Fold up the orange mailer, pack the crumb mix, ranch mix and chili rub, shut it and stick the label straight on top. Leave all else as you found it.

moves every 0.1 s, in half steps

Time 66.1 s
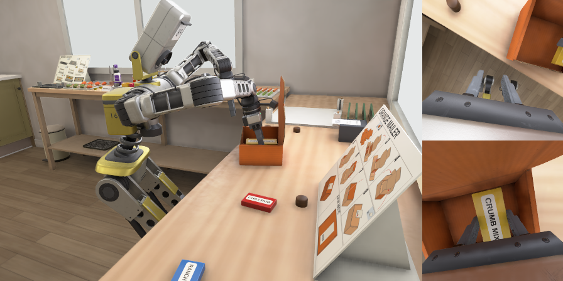C519 R544602527527596496484500401058e494537467 L521584582517598498488500401040e492517651

R504566500e509532504
R507552498
R507534498
R503518499
R502506501500500500506
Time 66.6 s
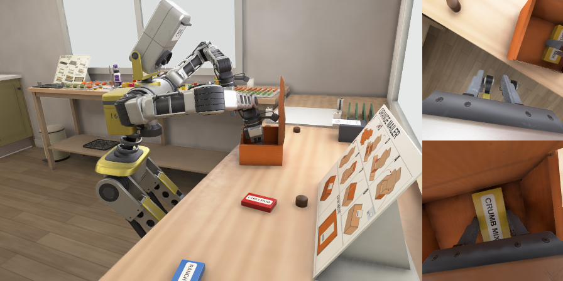C519 R545612526527596496484500401058e496543468 L521584582517598498488500401040e492518651

hold
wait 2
R498498499
R500488500
R500474500
R497452501
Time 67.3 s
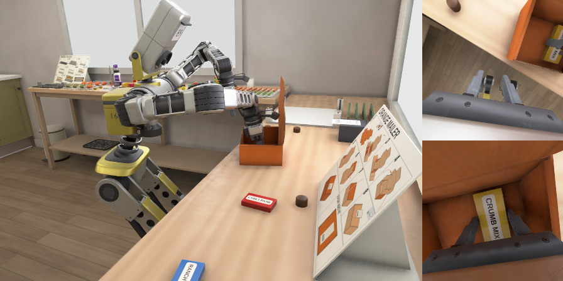C519 R545610527527596496484500401064e495542468 L521584582517598498488500401040e492518651

R494440500
R496458500
hold
hold
R500500500
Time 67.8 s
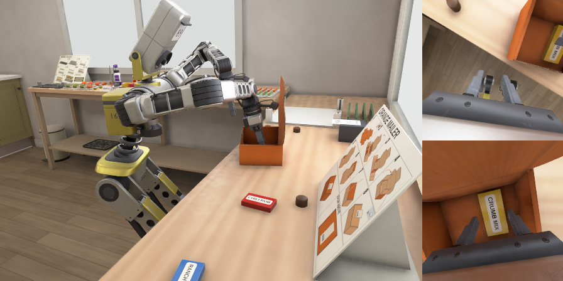C519 R545601527527596496484500401064e494538467 L521584582517598498488500401040e492518651

R498492499
R491458496
R481426488500502500500
R471432459500512500500 L500500500
R463458428502524501500
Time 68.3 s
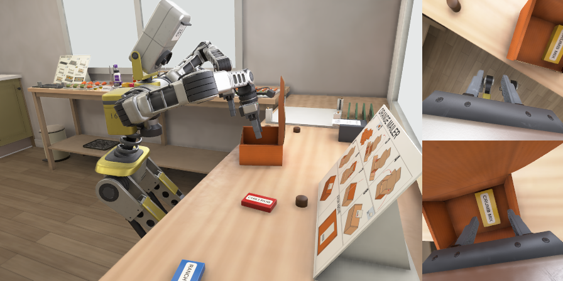C519 R540588520527596494478500402064e490532463 L521584582517598498488500401040e492518651

R461484410502530501500e448488433
R463496407502530501500
R464502405501530503500
R464506405501530503500
R464504405501530503500
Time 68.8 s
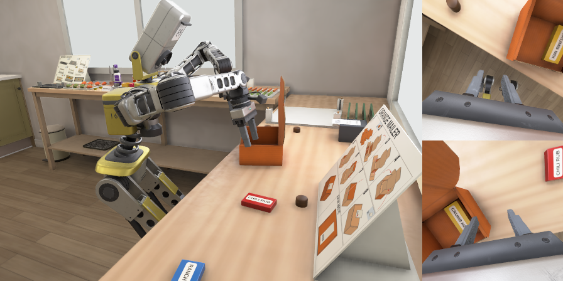C519 R529588495523597489451502413064e475533445 L521584582517598498488500401040e492518651

R464502405503530503509
R464504405503530503500
R464504405501530503500e429520456
R464504405501528503500e429520462
R464502405502528501500e429522468
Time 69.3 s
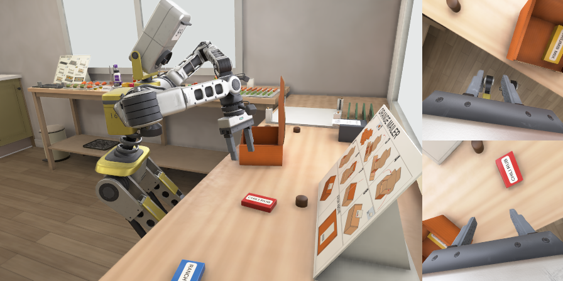C519 R519589468518597486429503430073e455539431 L521584582517598498488500401040e492518651

R464504403502530501500
R466504405501530503500
R464504405501530503500
R464502405501530503500
R464502405501530503500
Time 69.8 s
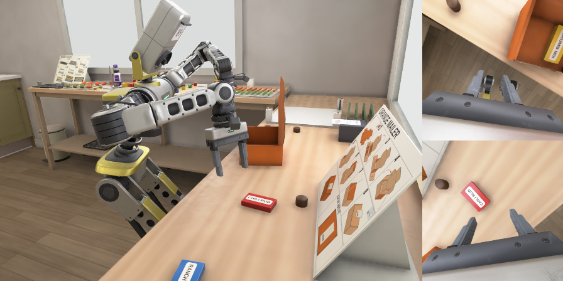C519 R509590442512598484412503453073e437547426 L521584582517598498488500401040e492518651

R466504405502530501500
R464504405502530501500
R464502405501530503500
R464502405501530503500
R466504405501530503500
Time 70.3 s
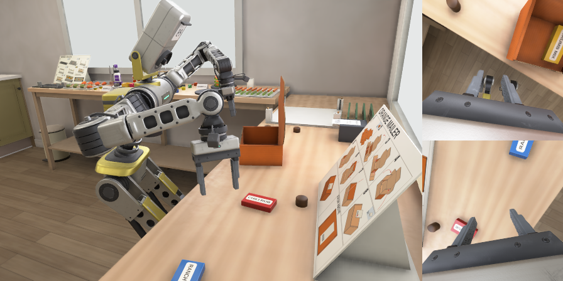C519 R499590416506599484402503480073e426553425 L521584582517598498488500401040e492518651

R464504405501530503500
R464504405502528501500
R464502405500530500500
R466504405499530502500
R466502405501530503500
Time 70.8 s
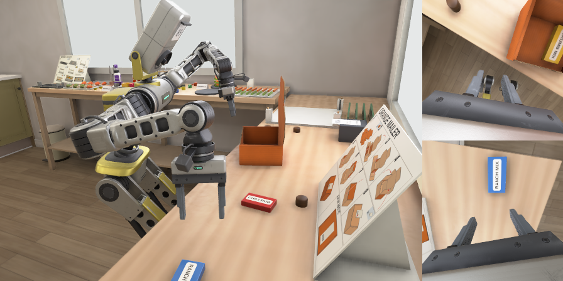C519 R489591389500599485400501508073e424555425 L521584582517598498488500401040e492518651

R466502405502530501500
R464504403502528501500
R468508411499526502500
R482530446499516502500
R496550481
